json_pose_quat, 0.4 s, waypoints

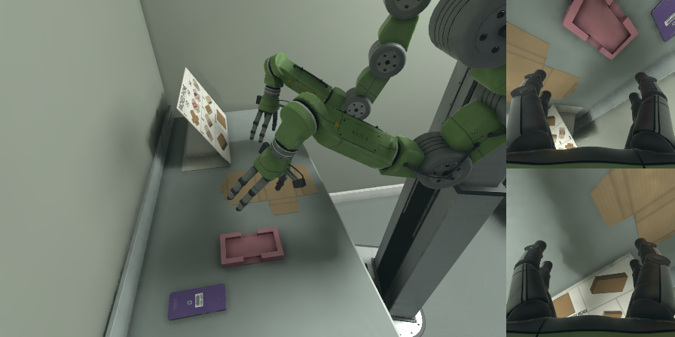R 488 -208 88, 20 17 -96, 24 95 22, 126, tips 18 -74 147, 18 74 147, -18 74 147, -18 -74 147. L 456 201 155, 43 -4 -90, 57 79 24, 126, tips 18 74 147, 18 -74 147, -18 -74 147, -18 74 147. Base. Camera 363 705 643, 15 -77 -63, -99 -15 -5
{"right": {"position": [0.488, -0.208, 0.088], "rotation": [0.091, 0.134, 0.982, 0.098], "gripper": 0.126, "thumb": [0.018, -0.074, 0.147], "index": [0.018, 0.074, 0.147], "middle": [-0.018, 0.074, 0.147], "ring": [-0.018, -0.074, 0.147]}, "left": {"position": [0.456, 0.201, 0.155], "rotation": [0.215, 0.321, 0.921, 0.054], "gripper": 0.126, "thumb": [0.018, 0.074, 0.147], "index": [0.018, -0.074, 0.147], "middle": [-0.018, -0.074, 0.147], "ring": [-0.018, 0.074, 0.147]}, "base": [0.000, 0.000, 0.000]}

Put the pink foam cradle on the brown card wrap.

{"right": {"position": [0.485, -0.207, 0.090], "rotation": [0.093, 0.133, 0.982, 0.097]}, "left": {"position": [0.453, 0.201, 0.156], "rotation": [0.216, 0.321, 0.921, 0.054]}, "base": [0.012, -0.002, -0.006]}
